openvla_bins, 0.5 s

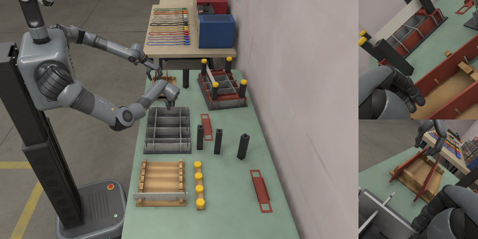R -64 -73 1609, -2 73 69, -5 -69 72, 0, tips 17 38 123, 24 53 126, 6 54 124, -13 52 121. L -165 -272 1813, 1 77 64, -100 1 0, 30, tips 17 -24 124, 26 -70 125, 6 -70 125, -15 -70 121. Base. Camera 1044, -1 -76 -64

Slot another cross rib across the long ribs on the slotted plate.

128 135 134 128 128 128 1 128 128 128 128 128 128 128 128 128 128 128 128 128 128 128 128 128 128 79 128 128 128 128 128 128 128 128 128 128 128 128 128 128 128
